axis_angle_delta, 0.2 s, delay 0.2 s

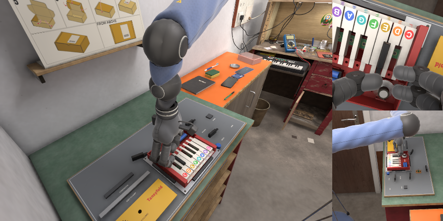R 736 -42 71, -1 -1 -100, 21 98 -1, 13, tips 0 -19 159, 15 17 160, -15 17 160. Camera 629 293 524, 25 -75 -60, -96 -29 -4

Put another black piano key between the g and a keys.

position: 8.2 0.4 0.0; rotation: 0.01 0.00 1.00 36.0; thumb: 0.0 0.0 0.0; index: 0.0 0.0 0.0; middle: 0.0 0.0 0.0
